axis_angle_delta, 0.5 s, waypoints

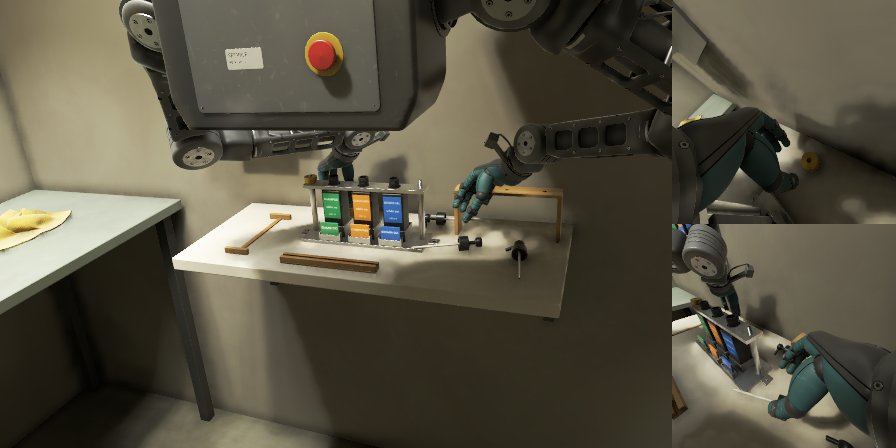R 415 -107 91, -22 50 -84, 92 39 -1, 52, tips 15 13 124, 24 80 125, 7 80 126, -10 40 66. L 536 226 56, 0 0 -100, -50 -87 -1, 42, tips 15 -18 124, 24 -75 125, 6 -76 125, -10 -41 66. Base. Camera -698 -346 545, 83 40 -38, 39 -91 -10

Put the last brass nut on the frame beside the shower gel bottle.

right position: 0.0 0.0 0.0; gripper: 5.1; thumb: 0.0 0.0 0.0; index: 0.0 0.0 0.0; middle: 0.0 0.0 0.0; ring: 0.0 0.0 0.0
left position: 1.9 -1.3 -3.2; rotation: 0.26 -0.09 -0.96 0.2; gripper: 4.2; thumb: 0.0 0.0 0.0; index: 0.0 0.0 0.0; middle: 0.0 0.0 0.0; ring: 0.0 0.0 -0.1
base: 0.0 0.0 0.0
